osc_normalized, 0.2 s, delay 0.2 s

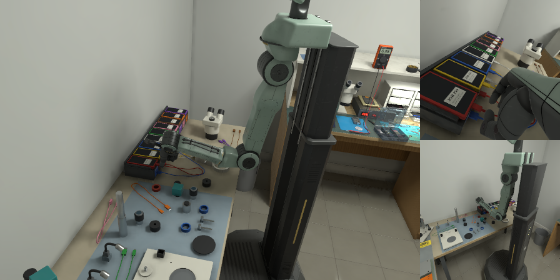R 504 -140 841, 24 -9 -97, -32 -95 1, 6, tips 22 38 129, 24 75 131, 8 52 90, -13 49 80. Base. Camera 456 1127 1745, -11 -85 -52, -99 9 6

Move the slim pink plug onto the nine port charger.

[0.137, 0.146, -0.024, -0.017, 0.022, 0.378, 0.91, 0.000, 0.000, 0.000, 0.000, 0.000, 0.000, 0.000, 0.000, 0.000, 0.000, 0.000, 0.000, 0.000, 0.000, 0.000]
